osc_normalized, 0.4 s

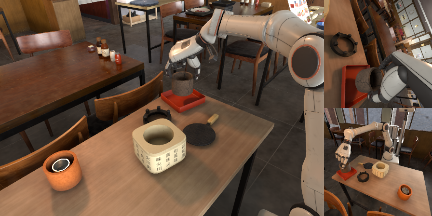R 631 -406 135, 14 -36 -92, 93 37 0, 61, tips 22 11 177, 21 122 178, 9 64 89, -14 61 79, -31 60 72. Camera 217 389 585, 46 -68 -57, -84 -54 -3

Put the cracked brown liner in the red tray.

[0.004, -0.003, -0.077, 0.000, 0.000, 0.000, 0.33, -0.004, 0.006, 0.000, 0.008, -0.001, -0.001, 0.000, 0.000, 0.000, 0.000, 0.000, 0.000, 0.000, 0.000, 0.000]
